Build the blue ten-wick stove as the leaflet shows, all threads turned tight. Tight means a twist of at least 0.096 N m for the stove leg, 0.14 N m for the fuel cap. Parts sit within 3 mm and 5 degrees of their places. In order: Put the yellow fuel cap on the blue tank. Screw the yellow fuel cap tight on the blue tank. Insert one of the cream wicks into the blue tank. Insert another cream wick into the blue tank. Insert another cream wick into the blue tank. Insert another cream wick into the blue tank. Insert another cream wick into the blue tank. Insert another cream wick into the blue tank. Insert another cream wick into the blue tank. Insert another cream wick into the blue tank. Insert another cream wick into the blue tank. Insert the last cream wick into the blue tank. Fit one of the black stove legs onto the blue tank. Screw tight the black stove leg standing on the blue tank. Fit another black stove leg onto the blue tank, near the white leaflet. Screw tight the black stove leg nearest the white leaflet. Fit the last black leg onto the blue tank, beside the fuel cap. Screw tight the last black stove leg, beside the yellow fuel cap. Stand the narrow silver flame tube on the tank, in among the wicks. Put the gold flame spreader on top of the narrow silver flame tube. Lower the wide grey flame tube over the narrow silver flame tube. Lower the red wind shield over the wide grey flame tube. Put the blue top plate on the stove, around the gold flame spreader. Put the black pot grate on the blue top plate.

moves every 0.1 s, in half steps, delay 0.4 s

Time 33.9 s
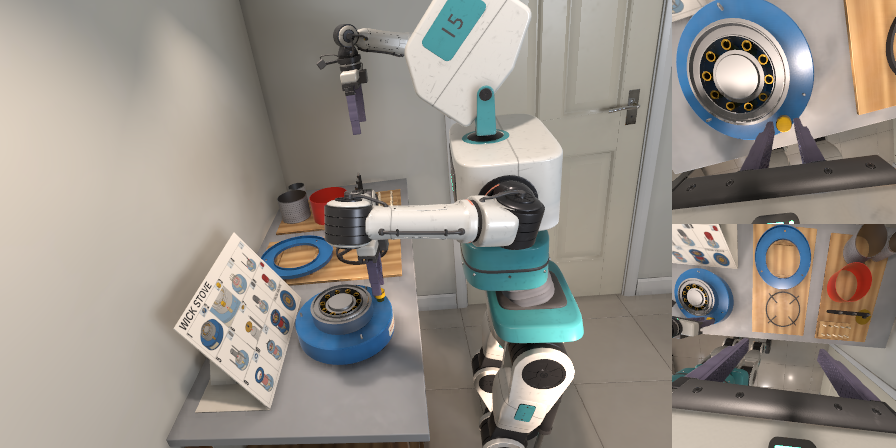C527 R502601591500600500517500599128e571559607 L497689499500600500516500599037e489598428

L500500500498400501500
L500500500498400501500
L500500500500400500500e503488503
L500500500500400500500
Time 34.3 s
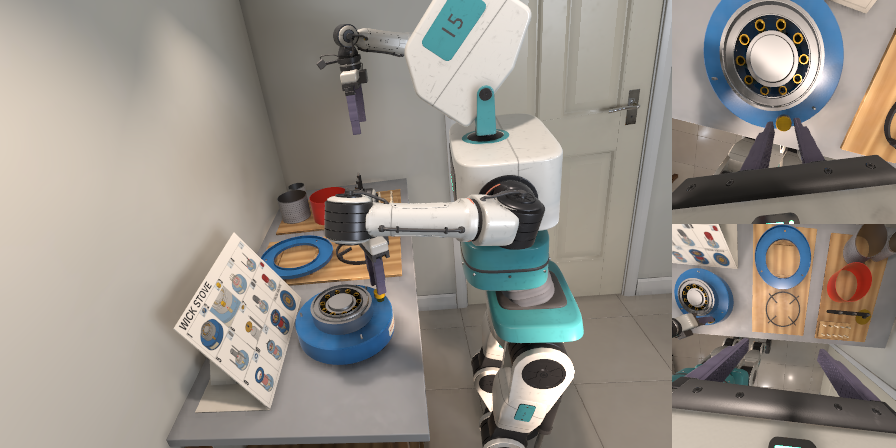C527 R502601591500600500517500599128e571559607 L497689499501600500451500587037e490595428

L500500500499400498500e503486503
L500500500499400498500
L500500500500400500500
L500500500500400500500e504484505
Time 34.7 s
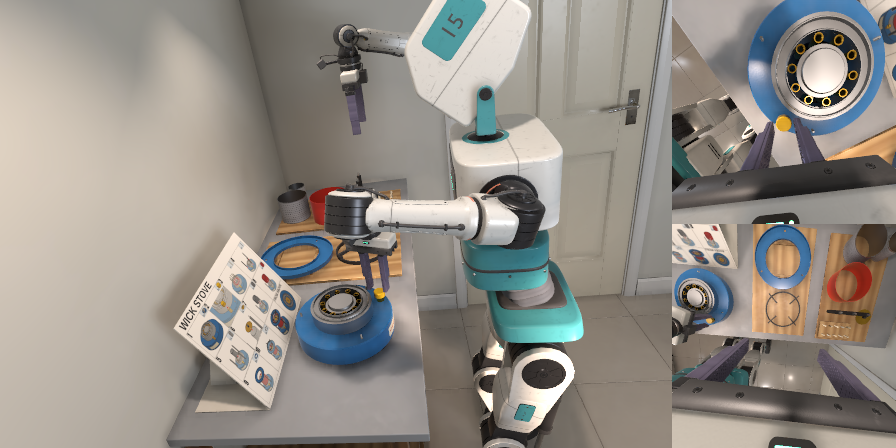C527 R502601591500600500517500599128e571559607 L497689499500600500408500539037e490594429

L500500500500400500500
L500500500500400500500
L500500500499402498500e505484509
L500500500499400498500
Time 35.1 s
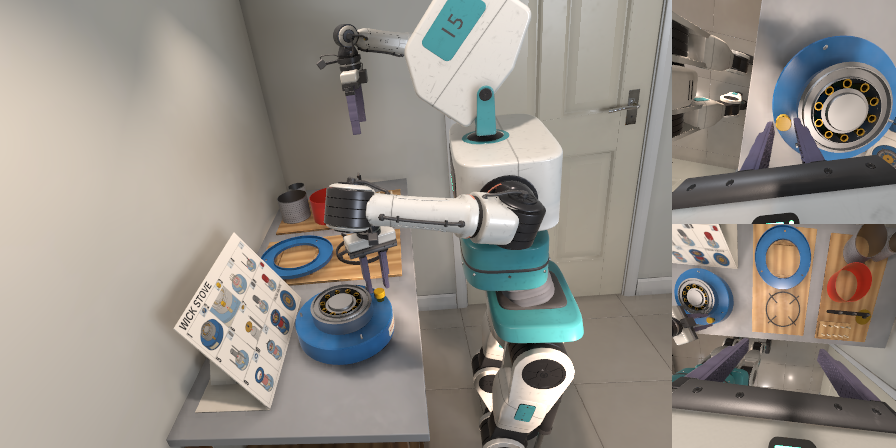C527 R502601591500600500517500599128e571559607 L497689499500600500410500457037e491590431

L500500500500400500500
L502500499500400500500e507482508
L502500499500400500500
L501498502500400500500e509478512
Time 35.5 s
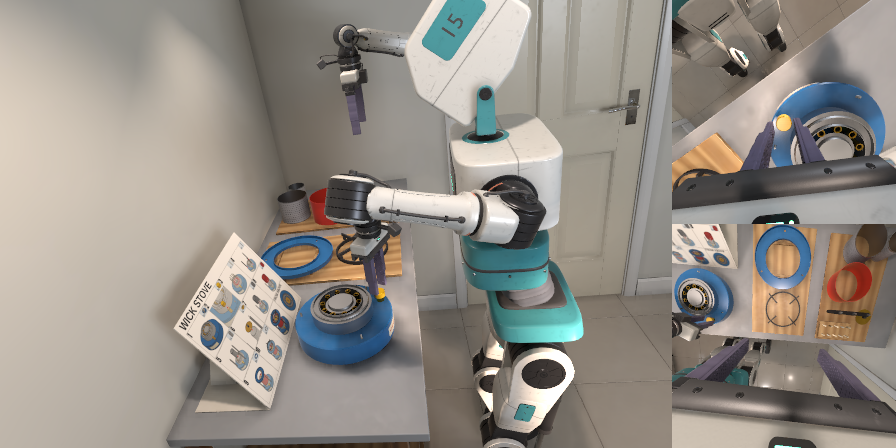C527 R502601591500600500517500599128e571559607 L497689499500600500455500411037e492588432

L500500500499400498500
L498504501500406500500
L500522500500432500500e504494518
L500536500500462500481
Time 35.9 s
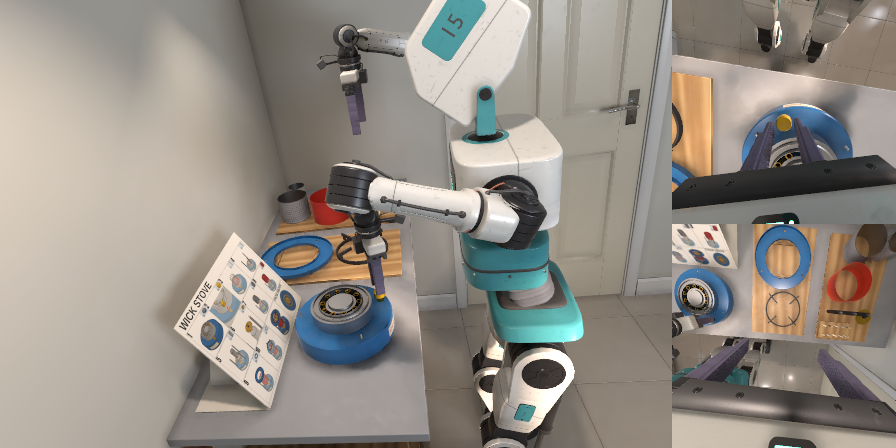C527 R502601591500600500517500599128e571559607 L497689499500600500528500404037e493584434

L500528500500484500500
L500512500
hold
hold
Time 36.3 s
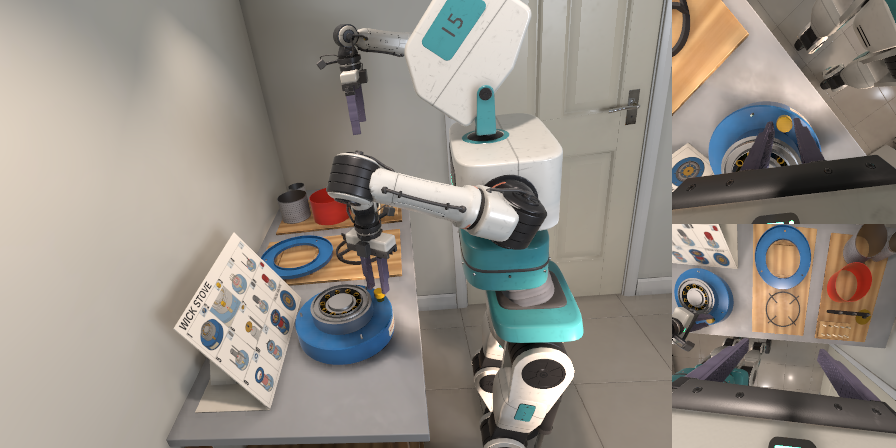C527 R502601591500600500517500599128e571559607 L497691499500600500581500441037e494581437

hold
hold
hold
L500500500500532500500
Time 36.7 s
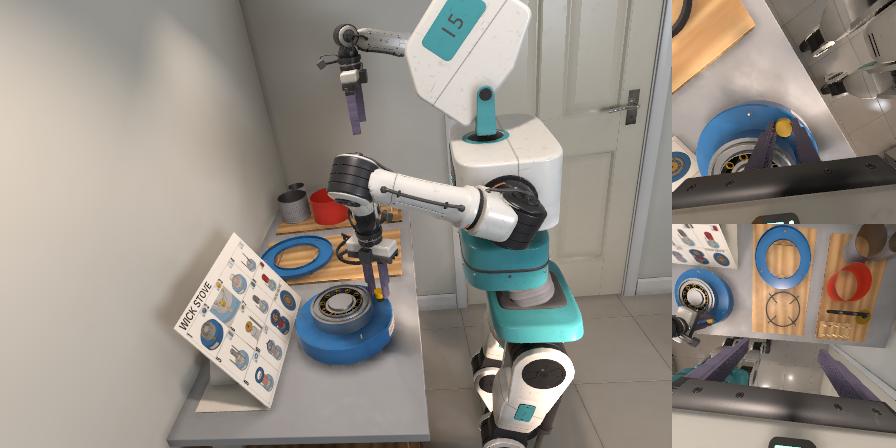C527 R502601591500600500517500599128e571559607 L497694499500600500585500447030e494582439

L500500500500566500500
L500500500502588499500e494516489
L498500501502600499500
L498500501501606502500
L498500501503608501500e494516489
L498502501502610499500
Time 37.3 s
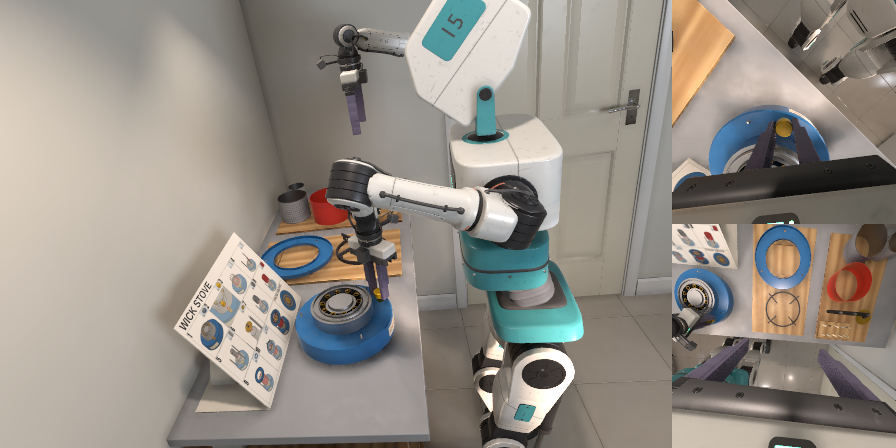C527 R502601591500600500517500599128e571559607 L497694499500600500564500423030e493584437

L498502501503608501500
L498502501503608501500e495516493
L498502501502608499500
L500502500502608499500e496510491
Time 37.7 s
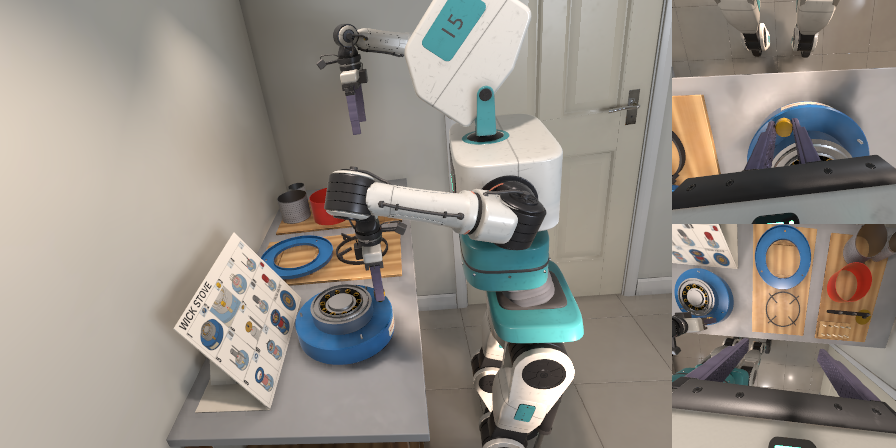C527 R502601591500600500517500599128e571559607 L497694499501600500489500401030e492588435

L500502500502608499500
L500502500502608499500
L500502500502608499500e497514493
L500502500502608499500
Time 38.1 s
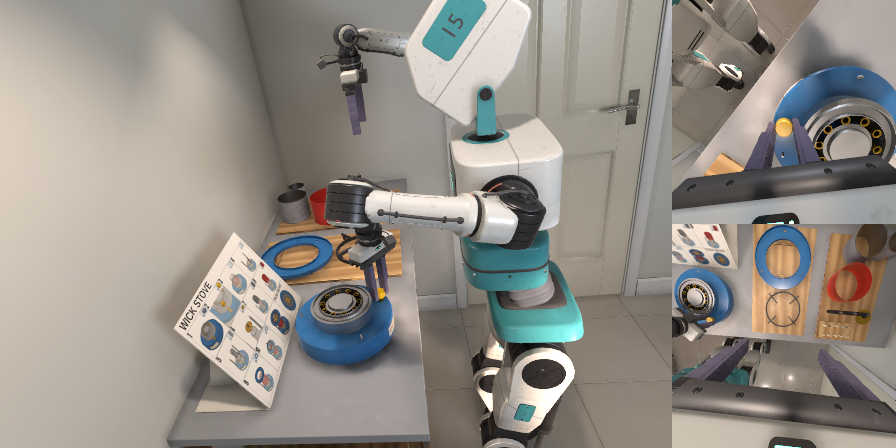C527 R502601591500600500517500599128e571559607 L497695499500600500420500440030e490591433

L500502500502608499500
L500502500502608499500e498508494
L500500500500610500500
L500500500501610502500
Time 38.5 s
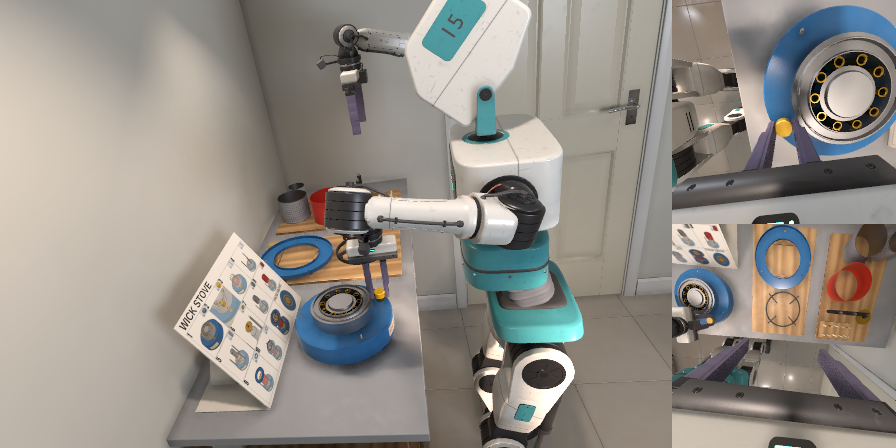C527 R502601591500600500517500599128e571559607 L497695499500600500401500517030e490594432

L500500500500608500500e498508494
L500500500500610500500
L500500500502606499500e499506498
L500500500502582499500
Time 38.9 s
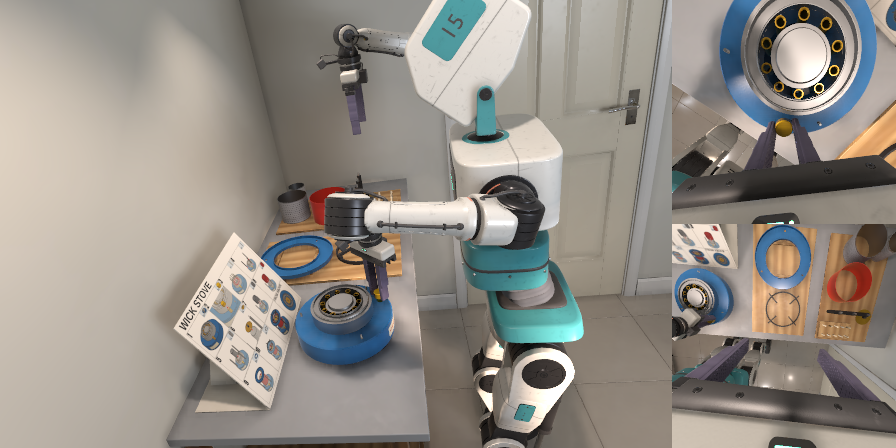C527 R502601591500600500517500599128e571559607 L497695499500600500444500583030e489596431

L500500500500554500500
L500500500501528502500
hold
hold
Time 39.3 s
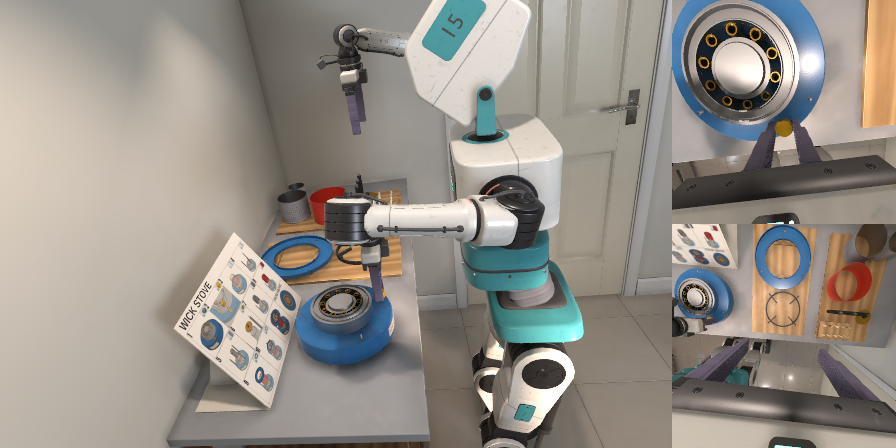C527 R502601591500600500517500599128e571559607 L497695499501600500517500599031e489598430

L500500500500500500510
L500500500500500500508
hold
hold
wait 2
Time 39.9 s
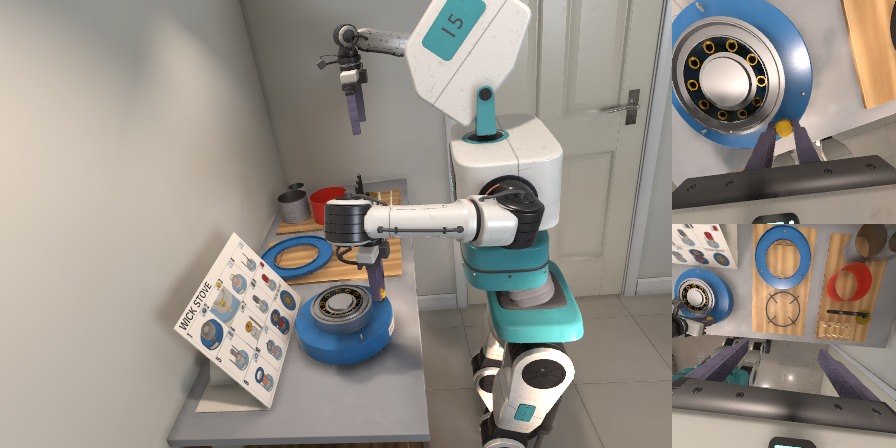C527 R502601591500600500517500599128e571559607 L497695499500600500533500594030e489598430

hold
hold
hold
L500476500500494500500
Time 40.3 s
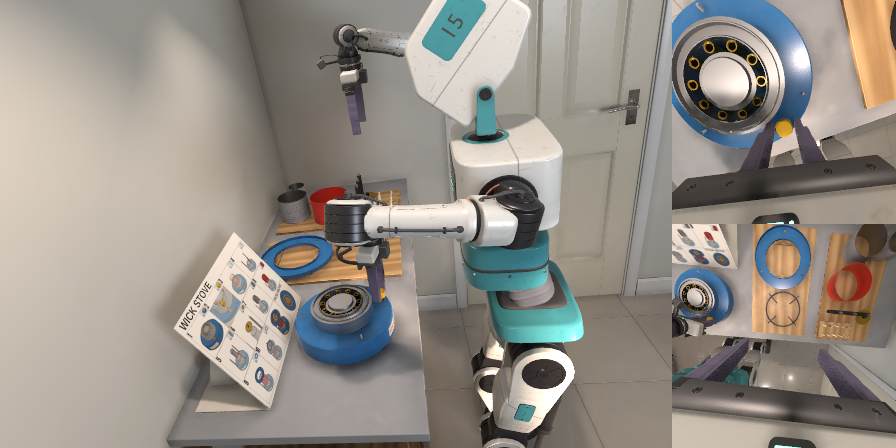C527 R502601591500600500517500599128e571559607 L497695499500600500534500594038e489598430

L500456500500484500500
L500468500500470500500
L500490500499456498500e503486503
L500500500499434498500e503486501
L500500500500416500500
L502500499500408500500
